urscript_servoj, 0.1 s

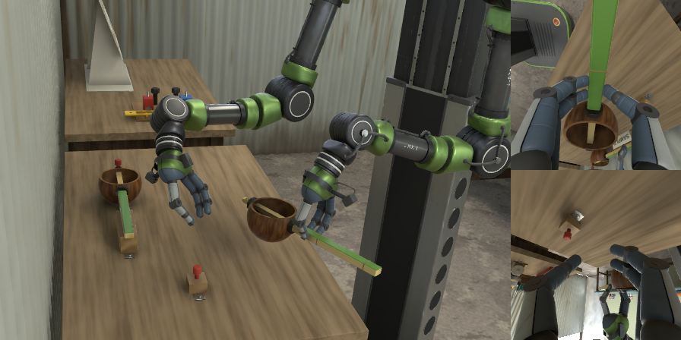R joints 12 13 84 50 -72 154, 577 -168 137, -12 55 -83, -94 -34 -9, 41, tips 0 -30 145, 12 28 147, -12 28 146. L joints -28 -8 116 -15 -69 -150, 442 47 140, 2 -10 -100, 100 0 2, 15, tips 0 16 144, 12 -16 146, -12 -16 146. Torso joints 729. Base. Camera 1388 734 798, -68 -61 -41, -69 72 7
servoj([0.2038, 0.2232, 1.4632, 0.8737, -1.2603, 2.6935]) # right
rq_move(171) # right
set_thumb([0.000, -0.030, 0.145]) # right
set_index([0.012, 0.028, 0.147]) # right
set_middle([-0.012, 0.028, 0.146]) # right
servoj([-0.4863, -0.1401, 2.0178, -0.2607, -1.2005, -2.6135]) # left
rq_move(224) # left
set_thumb([0.000, 0.016, 0.144]) # left
set_index([0.012, -0.016, 0.146]) # left
set_middle([-0.012, -0.016, 0.146]) # left
set_torso([0.729])
set_base([0.000, 0.000, 0.0000])

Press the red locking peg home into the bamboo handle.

servoj([0.0189, 0.2637, 1.4833, 0.5885, -1.1736, 2.7179]) # right
set_index([0.012, 0.029, 0.146]) # right
set_middle([-0.012, 0.029, 0.146]) # right
servoj([-0.4835, -0.1414, 2.0208, -0.2553, -1.1995, -2.6147]) # left
rq_move(254) # left
set_thumb([0.000, -0.014, 0.127]) # left
set_index([0.012, 0.010, 0.134]) # left
set_middle([-0.012, 0.012, 0.131]) # left
set_base([0.000, 0.000, 0.0002])
